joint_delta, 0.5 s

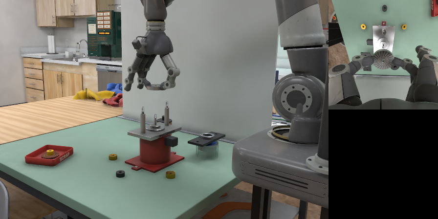R joints -8 5 -1 110 -22 77 -17, 503 50 251, 0 0 -100, 100 3 0, 46, tips 0 -36 159, 30 95 177, 0 34 161, -30 94 176. Torso joints 687. Camera -218 831 415, 64 -74 -22, -75 -66 1

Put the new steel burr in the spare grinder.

R501524501533525432522485t500519493i500500500m500470487r500500500
